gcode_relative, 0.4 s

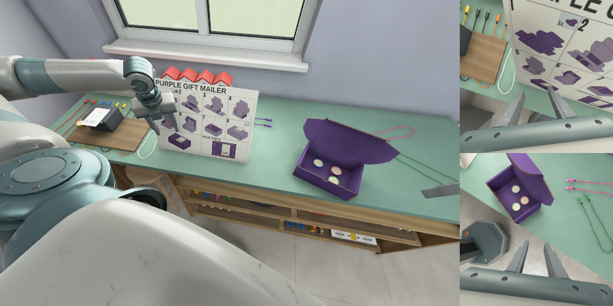R 573 -343 1002, 13 17 -98, 70 -71 -3, 40. L 391 499 942, 13 13 -98, 72 -69 0, 61. Base. Head 31 54. Camera 116 39 1451, 49 30 -81, 52 -85 0

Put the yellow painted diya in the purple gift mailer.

T2 G91 G1 X-36.3 Y111.3 Z0.7 A1.0 B-1.0 C11.7 S60.9
